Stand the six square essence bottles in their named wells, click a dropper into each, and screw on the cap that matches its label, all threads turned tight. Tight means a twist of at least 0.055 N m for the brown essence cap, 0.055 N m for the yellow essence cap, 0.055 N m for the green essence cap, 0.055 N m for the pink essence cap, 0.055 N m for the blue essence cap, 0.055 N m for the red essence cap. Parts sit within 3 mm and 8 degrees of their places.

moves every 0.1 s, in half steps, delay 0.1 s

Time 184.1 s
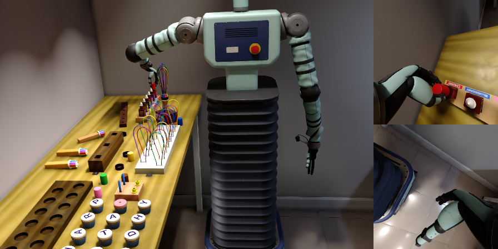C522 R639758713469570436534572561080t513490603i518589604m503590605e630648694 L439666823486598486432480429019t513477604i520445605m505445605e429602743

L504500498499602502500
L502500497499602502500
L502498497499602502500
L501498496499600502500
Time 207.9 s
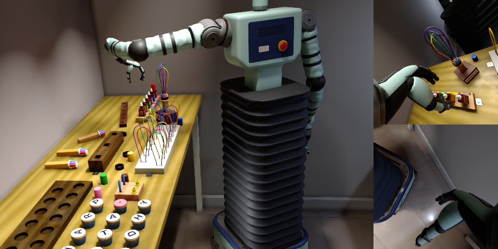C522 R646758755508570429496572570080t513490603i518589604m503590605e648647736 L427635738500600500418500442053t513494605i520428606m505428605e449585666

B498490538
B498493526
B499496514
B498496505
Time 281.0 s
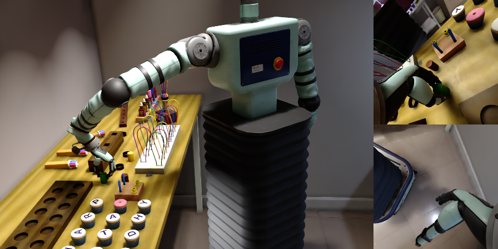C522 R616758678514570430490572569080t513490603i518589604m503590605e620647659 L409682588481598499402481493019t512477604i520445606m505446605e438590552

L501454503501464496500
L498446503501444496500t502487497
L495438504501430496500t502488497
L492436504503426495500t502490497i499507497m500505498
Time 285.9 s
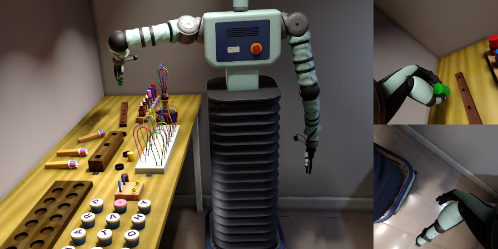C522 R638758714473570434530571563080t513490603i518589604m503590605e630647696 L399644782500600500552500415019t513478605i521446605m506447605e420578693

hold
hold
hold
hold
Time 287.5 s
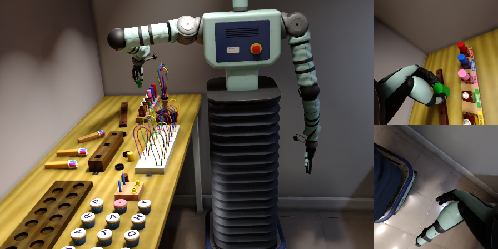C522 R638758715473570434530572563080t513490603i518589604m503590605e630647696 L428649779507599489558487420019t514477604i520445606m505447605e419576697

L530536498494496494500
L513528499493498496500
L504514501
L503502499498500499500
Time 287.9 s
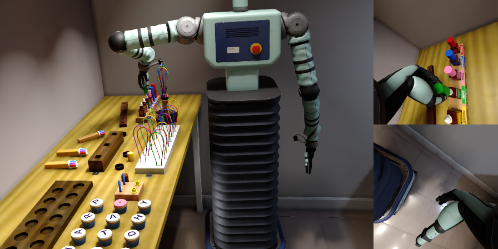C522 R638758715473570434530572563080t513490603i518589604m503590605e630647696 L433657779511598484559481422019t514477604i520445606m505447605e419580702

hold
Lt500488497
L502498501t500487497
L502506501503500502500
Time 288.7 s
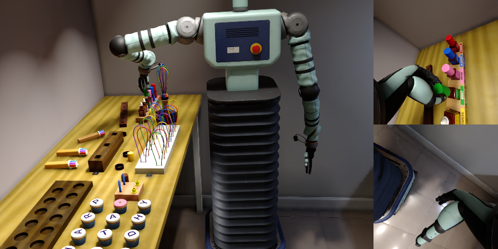C522 R638758715473570434530572563080t513490603i518589604m503590605e630647696 L433661778511599487560484422019t513477604i520445606m505447605e420584701

L502514501
L504512501
L502508501
L502504501502510501500
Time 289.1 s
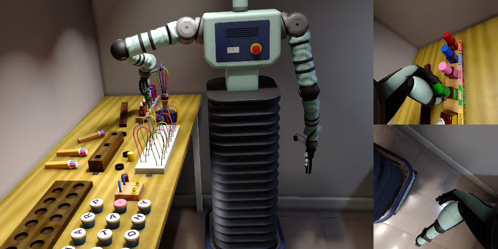C522 R638758715473570434530572563080t513490603i518589604m503590605e630647696 L433665779510599487560484422019t513478604i520445606m505446605e420589701

L503502499500526500500
L503502499497558501500
L504500501497586501500
L506500502497590498500t501489497m501504499
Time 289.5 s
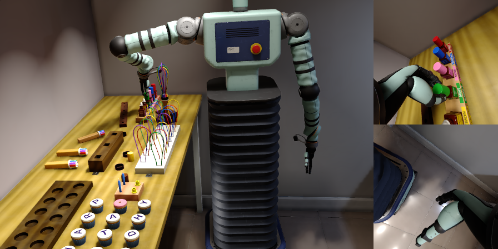C522 R638758715473570434530571563080t513490603i518589604m503590605e630647696 L434666778504599483523483404019t513478605i520446605m505446605e419581703

L504500501497586498500t501487496i499507498
L500500500497582501500t502486496i499507498m500505498
L499500502499580502500
L502498501498582499500
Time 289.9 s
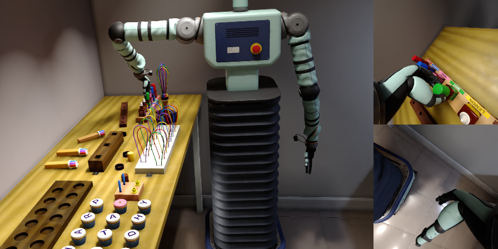C522 R638758715473570434530572563080t513490603i518589604m503590605e630647696 L434666779493598482469481407019t513478604i520446605m505446605e418571711

L504498498498590499500
L504498498497598501500
L504498498499600502500
L504498498500600500500
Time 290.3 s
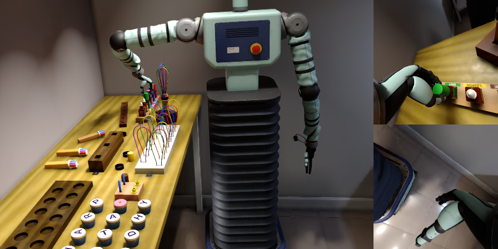C522 R638758715473570434530571563080t513490603i518589604m503590605e630647696 L434666779483598490416480450019t513478604i520446605m505447604e419581711

L504498498500600500500
L501498498499600502500
L501498498499600502500
L501498498499600502500
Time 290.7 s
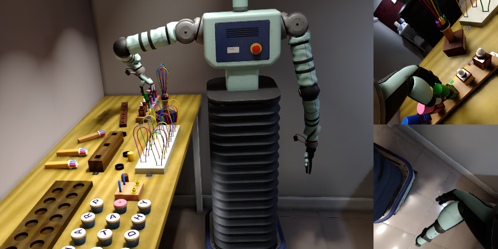C522 R638758715473570434530572563080t513490603i518589604m503590605e630647696 L434666779482598507407481532019t513478604i520446605m505447604e421591720

L499498497499600502500
L499498497501600503500
L499500497501600503500
L498500499501598503500
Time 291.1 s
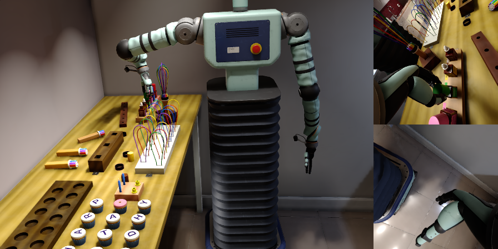C522 R638758715473570434530572563080t513490603i518589604m503590605e630647696 L434666778490598517447480583019t514478604i520446605m505447604e422593725

L497498501502600501500
L497500501500600500500
L497500501501598503500
L499498502502590501500e500514481
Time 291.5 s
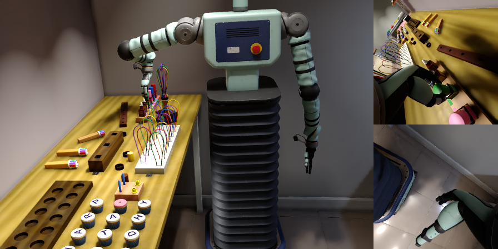C522 R638758715473570434530572563080t513490603i518589604m503590605e630647696 L434666778506598519529481594019t514478604i520446605m505447604e423595726

L499498502502552501500
L502500501502516501500
Lt500486496
hold
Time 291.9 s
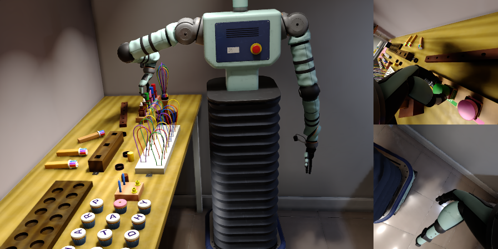C522 R638758715473570434530571563080t513490603i518589604m503590605e630647696 L434666778510598517550481584019t514478604i520446605m505447604e423597724

L502498501t500490498i499505499m500504499
L502498501500496500500t501497500i500502500m500501500
L502498501500492500500t501501500i500499500m500499500
L502496501503486499500t501501500i500499500
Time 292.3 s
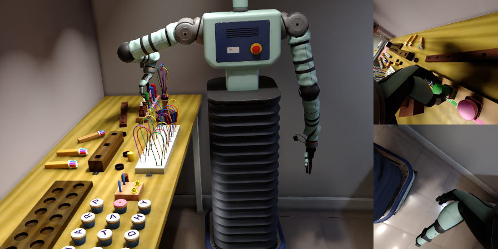C522 R638758715473570434530572563080t513490603i518589604m503590605e630647696 L434666778510598517549481585020t513478605i520445606m505446605e423597725

L503494499503474499500t501502500i500498500m500498500
L503492499500440500500t501502500i500498500m500497500
L503492499500408500500t500506500i500493500m500493500
L504494501500396500500t500505500
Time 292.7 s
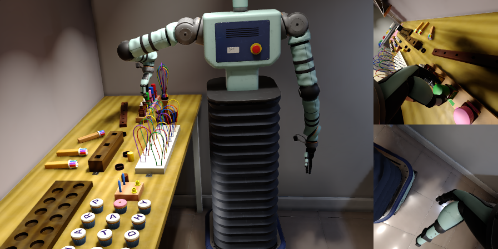C522 R638758715473570434530572563080t513490603i518589604m503590605e630647696 L434665778503598520517480596025t514481605i521442606m505443605e423595726

L504496501498396499500t499503500m500495501
L503496499500396500500e496496488
L503496499500396500500
L503496499500396500500m501499500
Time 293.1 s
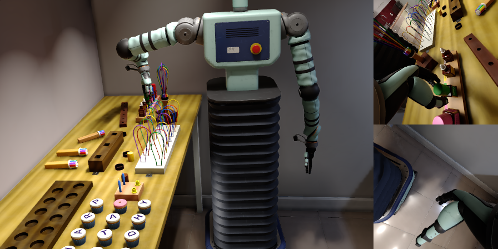C522 R638758715473570434530572563080t513490603i518589604m503590605e630647696 L434665779486598514434480572035t513485605i521437606m505437606e422592724

L503496502500396500500
L502496504500396500500
L502498501501396498500
L502498501501396498500
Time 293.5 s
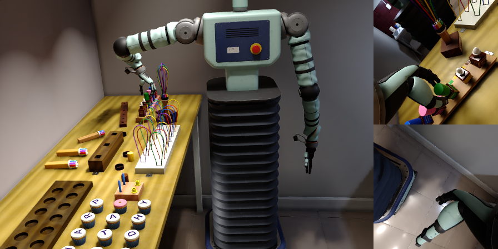C522 R638758715473570434530572563080t513490603i518589604m503590605e630647696 L434665779480598500402480502036t513485605i521437606m506436605e420588717

L501496503500396500500
L499496502502396501500
L500498500502398501500
L502498501500404500500
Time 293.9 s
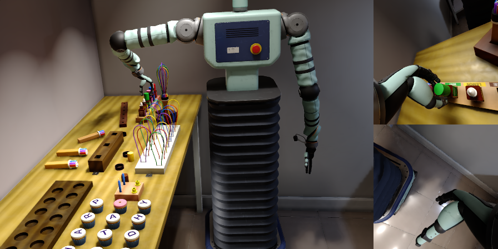C522 R638758715473570434530572563080t513490603i518589604m503590605e630647696 L433665779485598487425480437036t513485605i521437606m506436605e419581711

L500498500500408500500
L501496498500414500500
L504496501501422498500e501496488
L502498501500422500500
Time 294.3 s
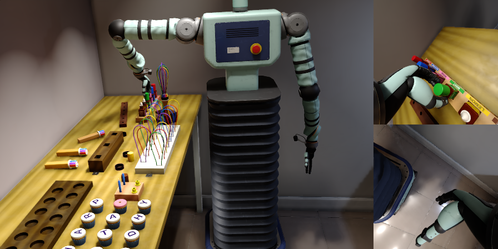C522 R638758715473570434530572563080t513490603i518589604m503590605e630647696 L434665778496598480480480404036t513485605i521437606m506436605e419568713

L497496498500410500500
L497494501502400501500
L497498501501394503500
L499500502501402503500
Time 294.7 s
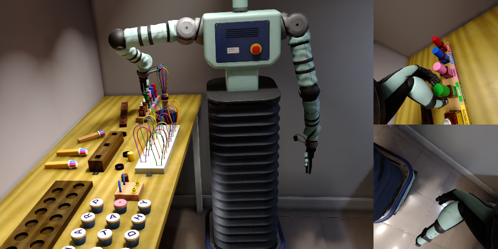C522 R638758715473570434530571563080t513490603i518589604m503590605e630647696 L433665778512598484556480420036t513485605i521437606m506436605e419582705

L502500501500440500500
L503500499500478500500
hold
hold
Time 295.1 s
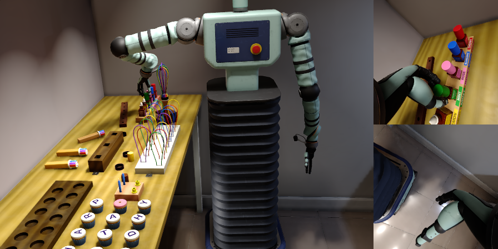C522 R638758715473570434530572563080t513490603i518589604m503590605e630647696 L433666779515598488576480438036t513485605i521437606m506436605e419587706

hold
hold
L502498501500502500500t500494500i499506500m500505500
L502500501500504500500
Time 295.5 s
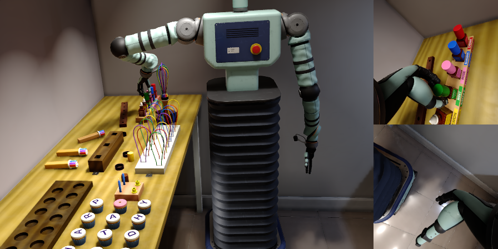C522 R638758715473570434530572563080t513490603i518589604m503590605e630647696 L433666778515598488576480438035t513485605i520437606m506436605e419587706

L502500501500506500500t500495500i500506500m500505500
L503498499500512500500t500495500i500506500m500506500
L503496499500524500500t500495500m500506500
L502498501500540500500t500498499i500502499m500501499
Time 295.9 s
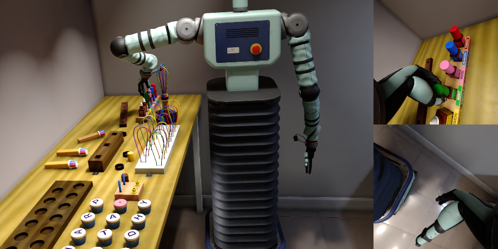C522 R638758715473570434530572563080t513490603i518589604m503590605e630647696 L434666778514598486568480430022t513479605i520445606m506444606e419585705

L502498501500568500500t501493497i499504498m499502498
L504498501500592500500t501487496i499506498m499504498
L506498502498600499500
L506498502498602499500i499507498m500505498
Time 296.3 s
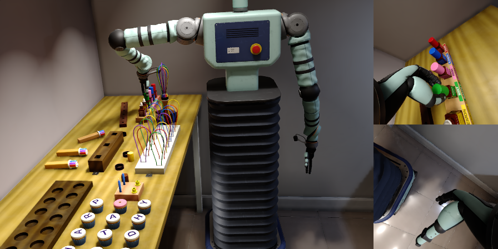C522 R638758715473570434530571563080t513490603i518589604m503590605e630647696 L434667778503598480513479403020t513477604i520445605m505444605e418575708

L502496501500592500500t501488497
L499496502502582501500
L500496500502584501500e501532491
L504496498500594500500
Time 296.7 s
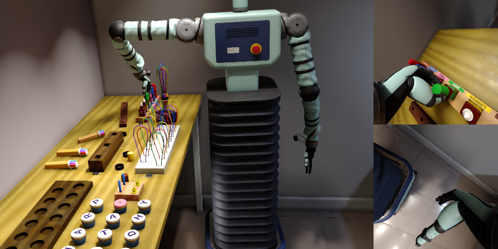C522 R638758715473570434530572563080t513490603i518589604m503590605e630647696 L433666779489598483450480416019t513477604i520445605m505444604e418573712

L505498496499602497500
L504496498501604498500
L504496498500602500500
L504498498499602502500
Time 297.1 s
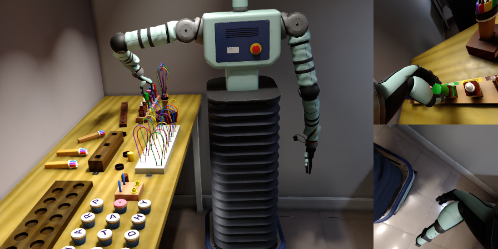C522 R638758715473570434530571563080t513490603i518589604m503590605e630647696 L434667778482598495405481475019t513477604i520445605m505444604e419585714

L503496499501604503500
L501496498501604503500
L501498496499602502500
L501498496499602502500
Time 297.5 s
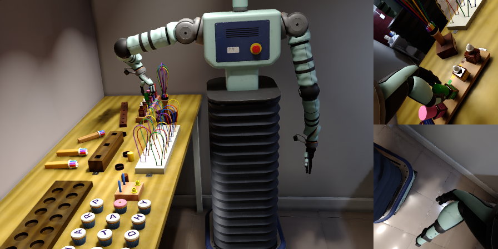C522 R638758715473570434530572563080t513490603i518589604m503590605e630647696 L434667778484598510416481550019t513477604i520445605m505445604e421592722

L499496497501604503500t500488497m500505499
L498496499501604503500
L498498499501602503500
L498498499501602503500
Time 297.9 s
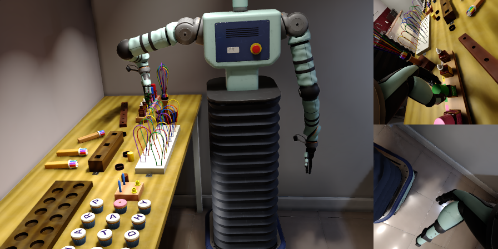C522 R638758715473570434530572563080t513490603i518589604m503590605e630647696 L434667778496598519477480595019t513477604i520445605m505444605e423594727

L498496499501602503500
L497498501501602503500
L500498500502582501500
L502496501500540500500
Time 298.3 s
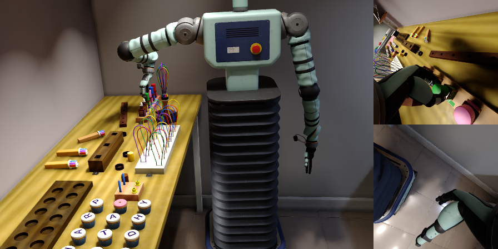C522 R638758715473570434530572563080t513490603i518589604m503590605e630647696 L434667778509598518546480586019t512477604i520445605m505444605e423596725

hold
hold
L501496498502496501500t500491498i499506499m500504499
L501496498502494501500t500496499i500502499m500502499
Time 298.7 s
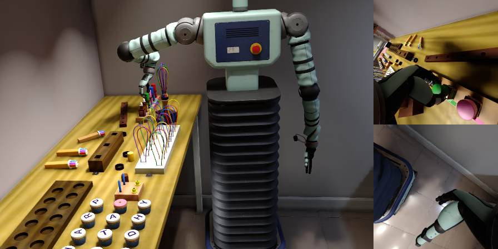C522 R638758715473570434530572563080t513490603i518589604m503590605e630647696 L434667778510598517549480585019t512477604i520445605m505444605e423596725

L503494499500488500500t500501500i500499500m500499500
L503490499500476500500
L503490499500444500500t500502500i500498500m500498500
L504492501500412500500t500502500i500498500m500498500
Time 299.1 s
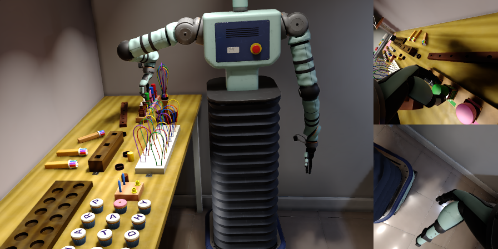C522 R638758715473570434530572563080t513490603i518589604m503590605e630647696 L434666778505598519528480594023t512479604i520443605m505442605e423594727

L504494501500398500500t501505500i500495500m500495500e499492504
L504494501500394500500t501505500i500495500m500495500
L503496499500394500500i500496500
L503498499500396500500
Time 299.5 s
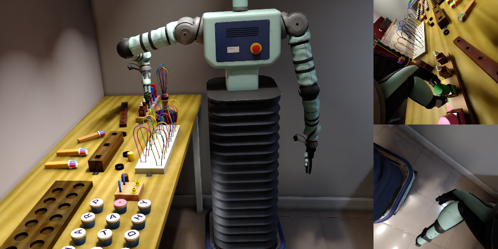C522 R638758715473570434530572563080t513490603i518589604m503590605e630647697 L434665779491598518460480590032t513483604i520439605m505438605e422592727

L504498501500396500500i500499500
L503496502500396500500
L502496501501396498500
L502496501501396498500
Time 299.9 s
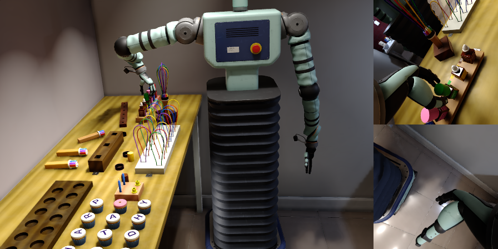C522 R638758715473570434530572563080t513490603i518589604m503590605e630647697 L434666779481598506408480533034t513484604i520437605m505437605e421589722

L502496501500396500500
L501496503500398500500
L499498502502398501500
L500498500502398501500
